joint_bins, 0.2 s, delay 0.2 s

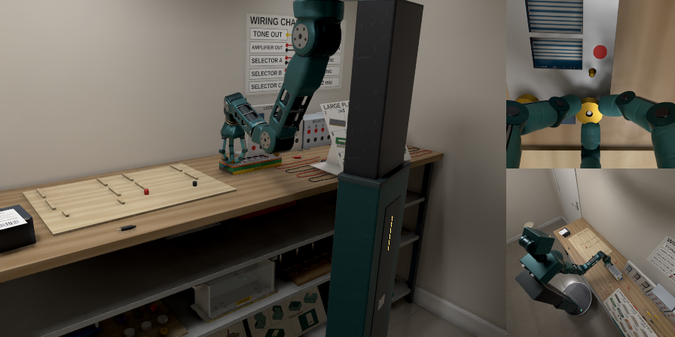R joints 19 21 94 -16 -79 -157, 512 -182 59, -1 0 -100, -72 70 0, 18, tips 0 -19 150, 14 8 150, -14 8 150. Torso joints 743. Base. Camera -476 1026 503, 57 -77 -29, -80 -60 2

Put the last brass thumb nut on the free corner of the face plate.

119 139 111 85 97 203 30 128 128 128 128 128 129 128 128 128 128 128 128 128
